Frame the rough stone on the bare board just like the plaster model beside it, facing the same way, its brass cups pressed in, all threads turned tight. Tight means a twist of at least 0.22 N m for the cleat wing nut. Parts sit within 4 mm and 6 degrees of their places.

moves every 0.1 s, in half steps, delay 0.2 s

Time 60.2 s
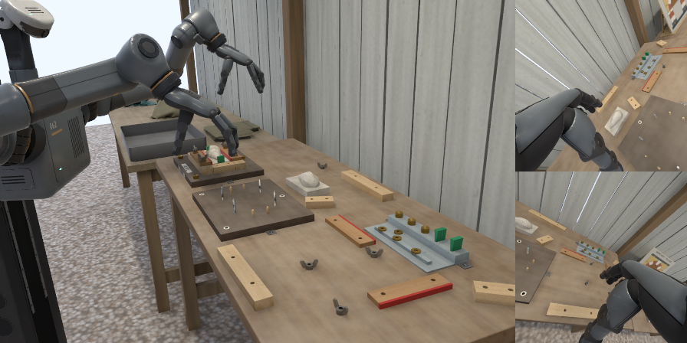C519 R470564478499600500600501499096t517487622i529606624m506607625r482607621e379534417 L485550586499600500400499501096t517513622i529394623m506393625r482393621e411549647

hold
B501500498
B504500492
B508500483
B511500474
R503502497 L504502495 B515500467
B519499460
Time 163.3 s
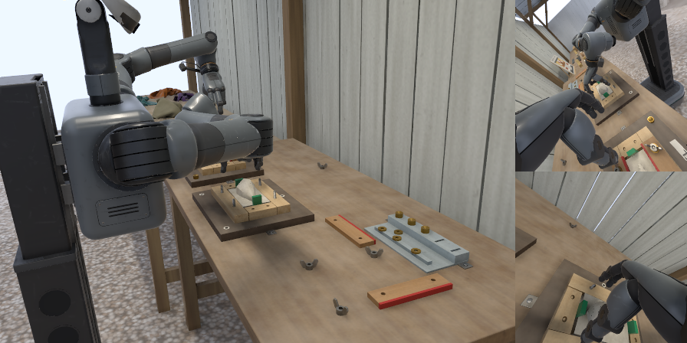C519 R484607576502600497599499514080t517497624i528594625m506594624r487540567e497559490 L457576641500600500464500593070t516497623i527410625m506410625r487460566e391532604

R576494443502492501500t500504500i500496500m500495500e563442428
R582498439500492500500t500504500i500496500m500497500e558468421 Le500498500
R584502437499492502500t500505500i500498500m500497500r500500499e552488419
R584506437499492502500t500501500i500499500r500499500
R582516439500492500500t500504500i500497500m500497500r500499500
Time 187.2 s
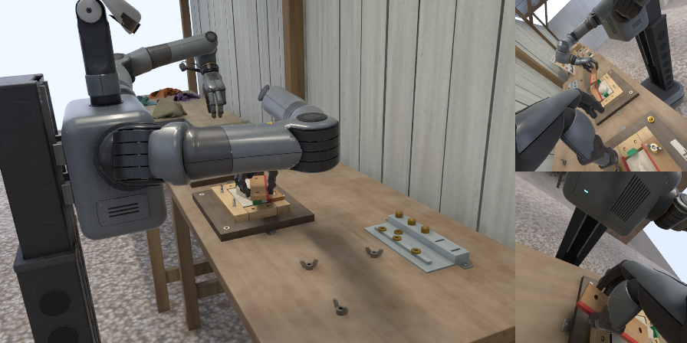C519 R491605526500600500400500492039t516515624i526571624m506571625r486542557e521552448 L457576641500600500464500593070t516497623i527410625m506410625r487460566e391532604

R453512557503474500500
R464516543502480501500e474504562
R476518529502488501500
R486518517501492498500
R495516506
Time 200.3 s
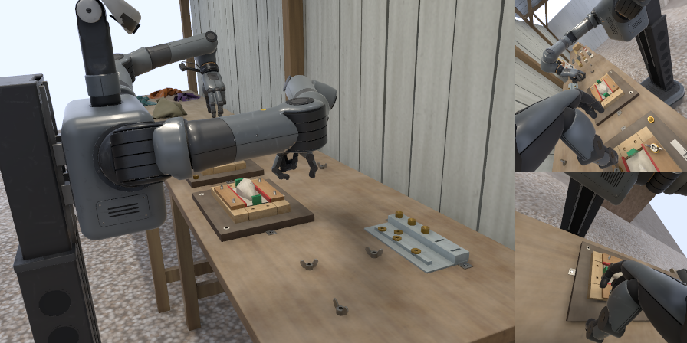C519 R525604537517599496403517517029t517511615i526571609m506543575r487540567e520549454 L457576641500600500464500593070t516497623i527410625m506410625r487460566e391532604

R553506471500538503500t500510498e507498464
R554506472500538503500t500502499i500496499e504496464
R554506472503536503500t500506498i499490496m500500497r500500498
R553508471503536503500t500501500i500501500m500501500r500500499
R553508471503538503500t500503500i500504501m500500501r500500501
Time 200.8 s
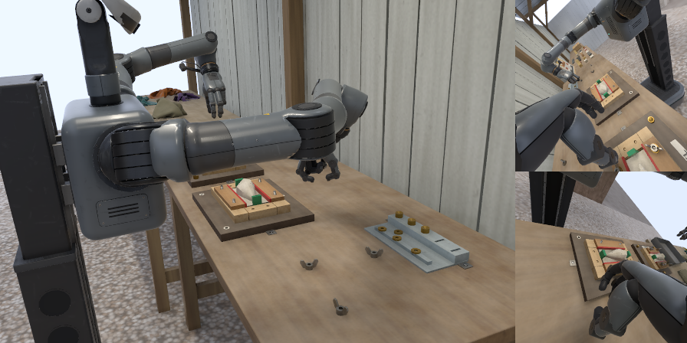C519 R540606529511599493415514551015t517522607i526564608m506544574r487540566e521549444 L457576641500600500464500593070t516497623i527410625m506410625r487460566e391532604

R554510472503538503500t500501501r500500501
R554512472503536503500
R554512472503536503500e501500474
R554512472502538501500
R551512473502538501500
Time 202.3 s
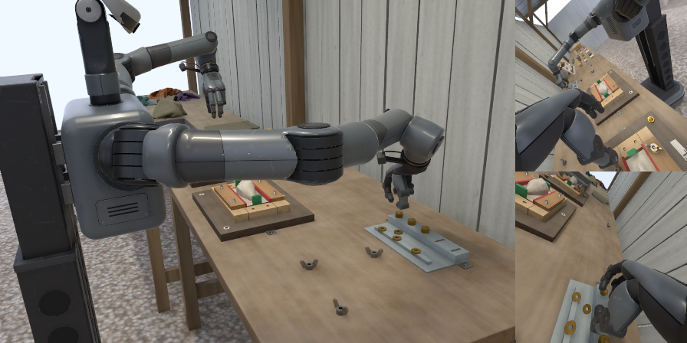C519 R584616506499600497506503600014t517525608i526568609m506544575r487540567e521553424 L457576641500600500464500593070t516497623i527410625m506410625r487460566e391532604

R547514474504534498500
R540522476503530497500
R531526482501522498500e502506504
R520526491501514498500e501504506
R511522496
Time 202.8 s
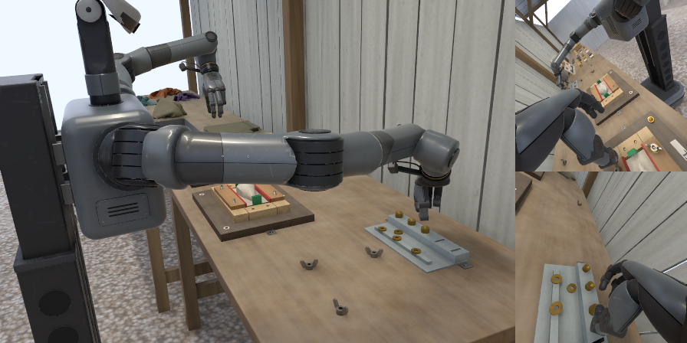C519 R596622499499600499535501594014t517525608i526568609m506544575r487540567e521555424 L457576641500600500464500593070t516497623i527410625m506410625r487460566e391532604

R501516498500502500500
R500508500
hold
hold
hold
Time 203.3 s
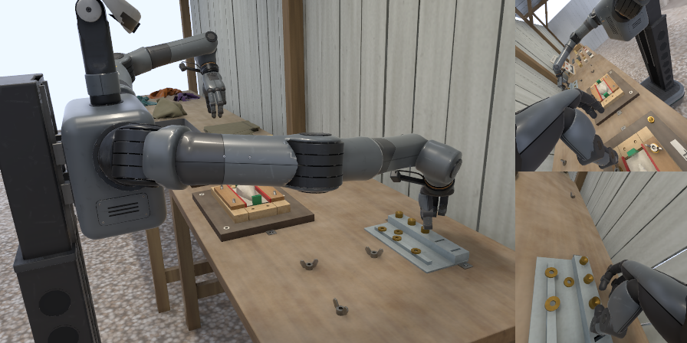C519 R597625499499600500538501593014t517525608i526568609m506544575r487540567e521556425 L457576641500600500464500593070t516497623i527410625m506410625r487460566e391532604

R500502500
R500506500
R500514500501500498500
R501522498
R501524498
R502518501
R502512501
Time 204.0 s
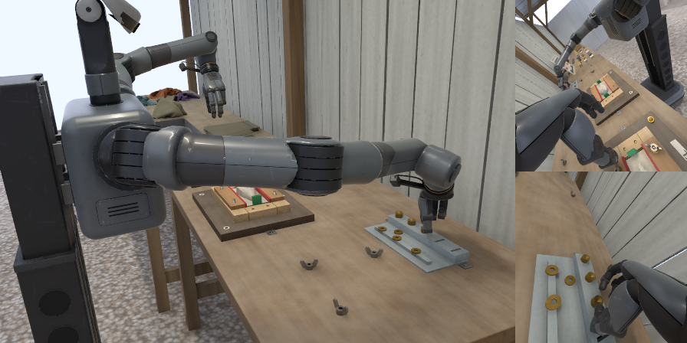C519 R598629498500600500538500593014t517525608i526568609m506544575r487540567e521559425 L457576641500600500464500593070t516497623i527410625m506410625r487460566e391532604

R500506500
R498506499498502499500
hold
R500504500500500500500
hold
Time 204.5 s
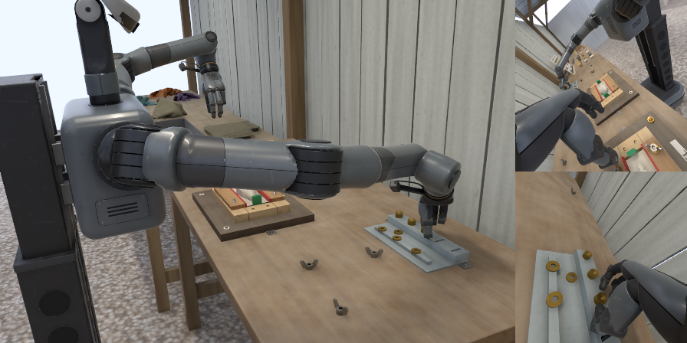C519 R598631499501600500538500592014t517525607i526568608m506544575r487540567e521559426 L457576641500600500464500593070t516497623i527410625m506410625r487460566e391532604

Ri500500501
Rt500502501i500498501
Rt500505500i500495500
hold
Rt500499500i500495500
Ri500495500
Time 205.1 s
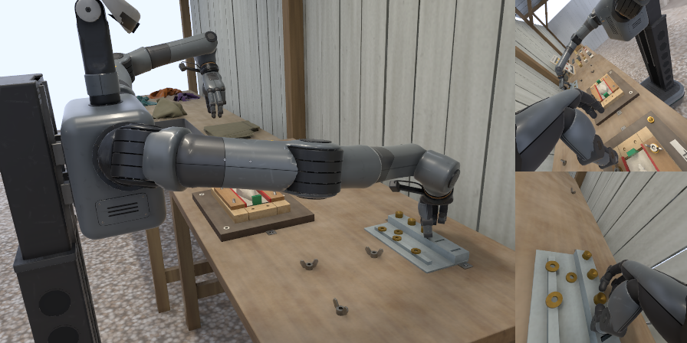C519 R598631498501600500538500592009t517527607i525564609m506544575r487540567e521559425 L457576641500600500464500593070t516497623i527410625m506410625r487460566e391532604

Ri500495500
Ri500495500
Ri500500501
Rt500503499i500499499m500500499r500500499
Rt501505499i500497498m500500497r500500497
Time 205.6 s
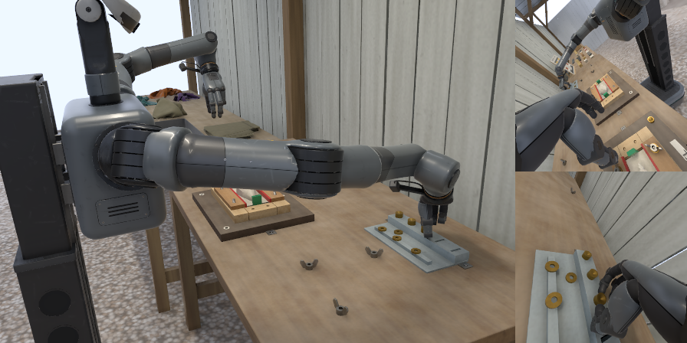C519 R598631499501600500538500592009t517525607i525558609m506544575r487540567e521559426 L457576641500600500464500593070t516497623i527410625m506410625r487460566e391532604

Rt501505499i500496498
Rt501505499i500495498m500500497r500500497
Rm500500497r500500497
Rt500504499m500500497r500500497
R499502502m500500497r500500497
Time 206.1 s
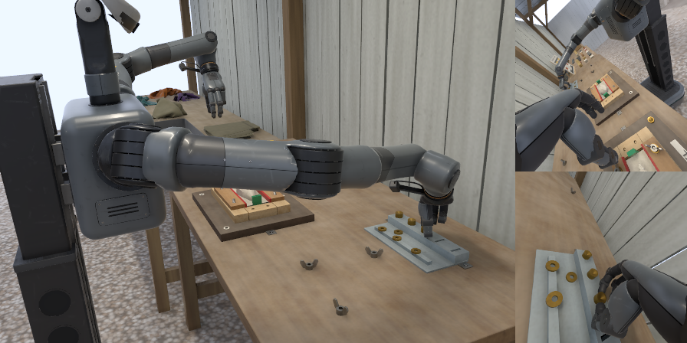C519 R598631498501600500538500592006t517529607i525559609m506544571r487540563e521559425 L457576641500600500464500593070t516497623i527410625m506410625r487460566e391532604

R499494502
R500482500m500500497r500501497
R497466500500498500500
R492456501500496500500m500500497r500501498
R475460505500490500500e497472479
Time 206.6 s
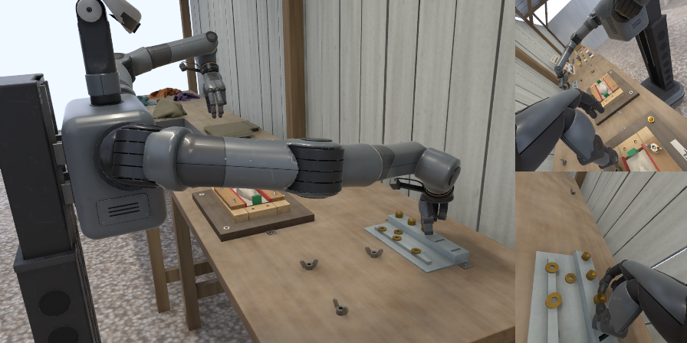C519 R598627499501600500538500593006t516529608i525559609m506544567r487541558e521558424 L457576641500600500464500593070t516497623i527410625m506410625r487460566e391532604

R455470507500482500500
R437482510500474500500m500501498r500501499
R422492513500468500500
R413498514499464502500
R412496515500462503500e494496476
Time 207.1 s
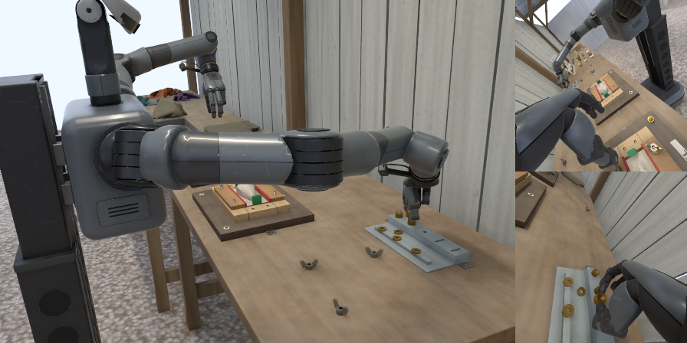C519 R584620501501600500519500598006t516529608i525559609m506545564r486542557e519553416 L457576641500600500464500593070t516497623i527410625m506410625r487460566e391532604

R412498515502462501500e494494479
R410500514500462500500e494494482
R410500514499462502500
R411496517500462503500
R412498515499462502500
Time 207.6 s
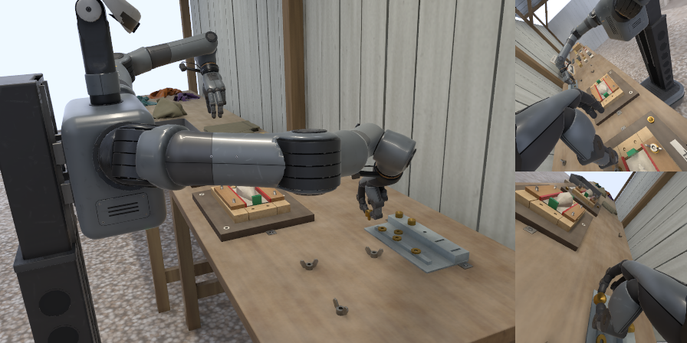C519 R559620505501600500483500599006t516529608i525559609m506545563r486543556e518552410 L457576641500600500464500593070t516497623i527410625m506410625r487460566e391532604

R412498515499462502500
R412498515499464502500e502498504
R412500515499464502500e504498508
R412500515500462500500e504500511
R412500515500462500500e506502515
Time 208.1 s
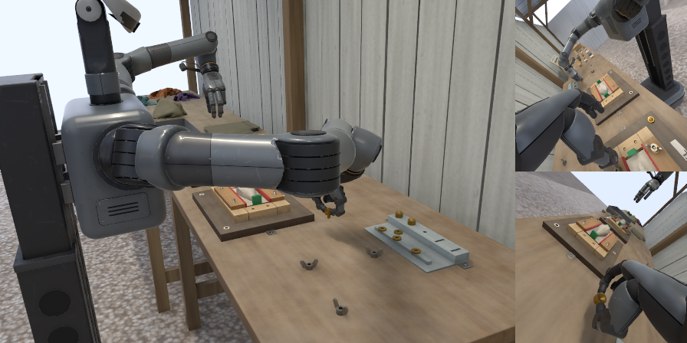C519 R535619510500600500449500586006t516529608i525559609m506545563r486543556e517552410 L457576641500600500464500593070t516497623i527410625m506410625r487460566e391531604

R412498515499464502500e507504519
R412496515499464502500e509504523
R410498514500462503500e508504528
R412498515500462503500t502504498e510502535
R412498515500464500500
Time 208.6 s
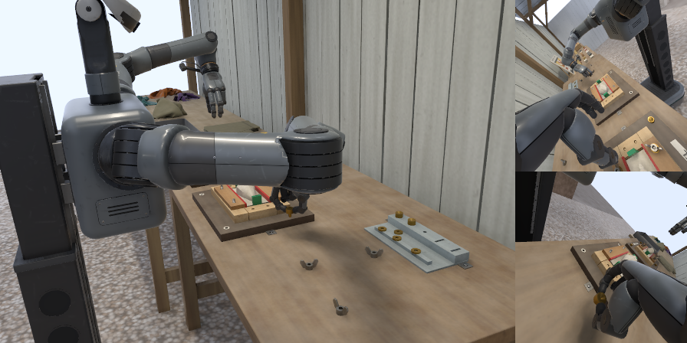C519 R510619514500600500422500563006t516529608i525559609m506545563r486543556e519552416 L457576641500600500464500593070t516497623i527410625m506410625r487460566e391532604

R412498515500464500500
R412498515500464500500
R412498515500464500500
R416502516499464502500
R426506514499468502500e503506559
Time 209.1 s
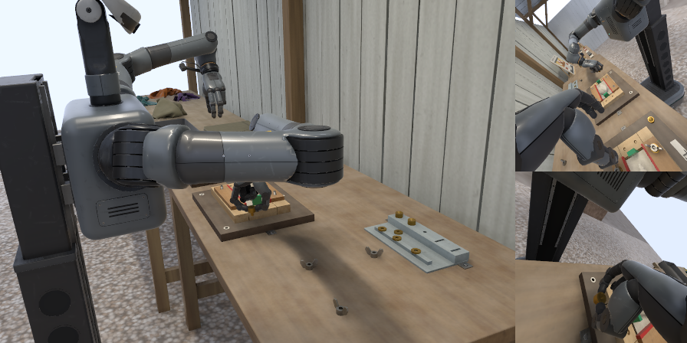C519 R485618518500600500405500532006t517529608i525559609m506545563r486543556e522554428 L457576641500600500464500593070t516497623i527410625m506410625r487460566e391532604

R445516509500478500500
R465528505500486500500
R483532502
R496528502502498501500
R500520500
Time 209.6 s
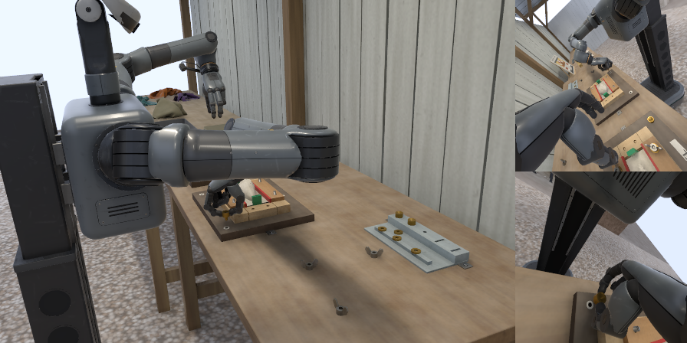C519 R472623520500600499401500513006t517529608i525559609m506545563r486543556e522558439 L457576641500600500464500593070t516497623i527410625m506410625r487460566e391532604

R500510500
hold
hold
hold
hold
R500500500
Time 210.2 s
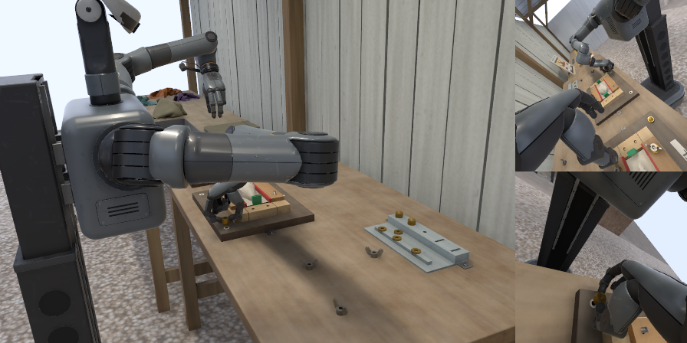C519 R472626520499600500401500513006t517529608i525559609m506545563r486543556e522560439 L457576641500600500464500593070t516497623i527410625m506410625r487460566e391532604

R502502501
R502506501
R500508500
R500510500
R500508500
hold
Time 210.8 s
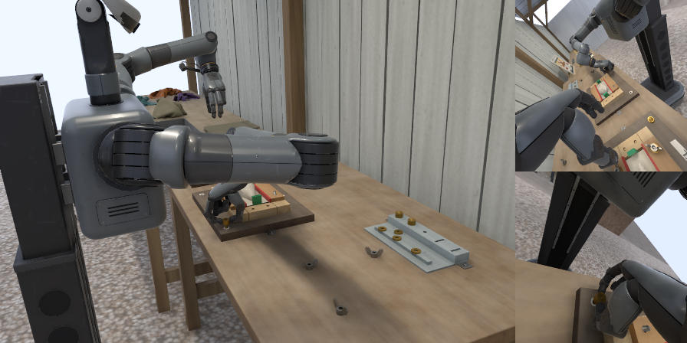C519 R472628521499600500401500513006t517529608i525559609m506545563r486543556e521561439 L457576641500600500464500593070t516497623i527410625m506410625r487460566e391532604

hold
hold
R500504500
R500508500
R500510500
R500508500
